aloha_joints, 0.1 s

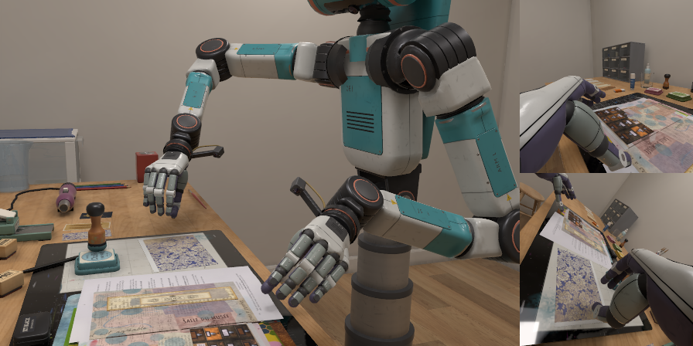R joints 103 47 -130 114 -23 -3 105, 488 -52 69, 16 31 -94, 42 84 34, 35, tips 15 22 121, 21 71 123, 4 71 123, -13 71 119, -28 73 108. L joints -21 12 7 135 -40 -55 95, 414 369 72, 76 12 -64, -22 -88 -42, 93, tips 15 10 122, 21 -103 119, 4 -105 123, -13 -106 119, -28 -102 98. Torso joints 343. Camera 623 926 332, -32 -93 -18, -95 32 1
[-0.363, 0.206, 0.129, 2.356, -0.701, -0.960, 1.652, 1.00, 0.015, 0.010, 0.122, 0.021, -0.103, 0.119, 0.004, -0.105, 0.123, -0.013, -0.106, 0.119, -0.028, -0.102, 0.098, 1.804, 0.829, -2.277, 1.983, -0.400, -0.061, 1.837, 0.37, 0.015, 0.022, 0.121, 0.021, 0.071, 0.123, 0.004, 0.071, 0.123, -0.013, 0.071, 0.119, -0.028, 0.073, 0.108, 0.343]

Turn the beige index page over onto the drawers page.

[-0.362, 0.208, 0.130, 2.359, -0.696, -0.964, 1.649, 1.00, 0.015, 0.010, 0.122, 0.021, -0.103, 0.119, 0.004, -0.105, 0.123, -0.013, -0.106, 0.119, -0.028, -0.101, 0.098, 1.868, 0.646, -2.341, 1.963, -0.431, -0.152, 2.007, 0.35, 0.015, 0.023, 0.121, 0.021, 0.072, 0.123, 0.004, 0.071, 0.122, -0.013, 0.071, 0.119, -0.028, 0.073, 0.108, 0.342]
